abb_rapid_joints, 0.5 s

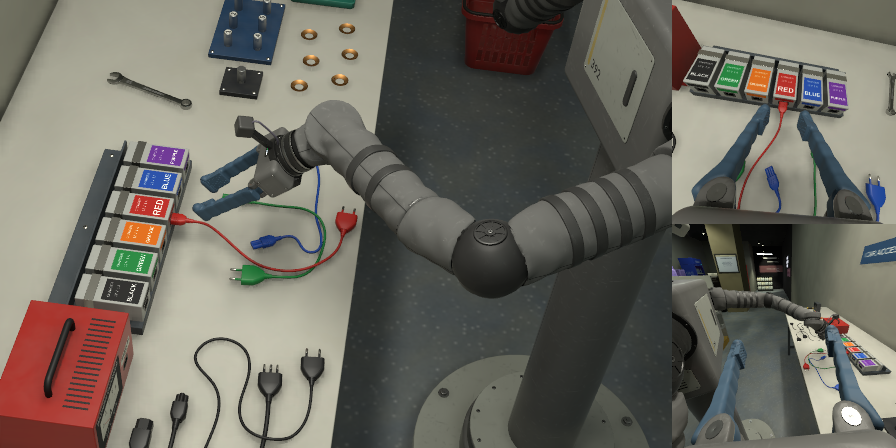R joints 0 33 65 141 -80 111 -60, 247 -285 375, 39 92 -7, 92 -37 15, 124. L joints 82 18 -95 88 -161 68 52, 704 -37 96, 71 -23 -67, -31 -95 0, 45. Camera 834 1158 1361, -18 -65 -74, -98 20 6
T_ROB_R: MoveAbsJ [0.5,33.3,65.3,140.7,-79.6,111.0,-59.6], vmax, fine, tool0;
T_ROB_R: g_MoveTo 124.0;
T_ROB_L: MoveAbsJ [81.8,17.7,-95.4,88.4,-161.3,67.7,51.5], vmax, fine, tool0;
T_ROB_L: g_MoveTo 44.6;

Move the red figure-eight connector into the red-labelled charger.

T_ROB_L: MoveAbsJ [87.3,21.8,-95.7,98.9,-160.0,74.6,52.3], vmax, fine, tool0;
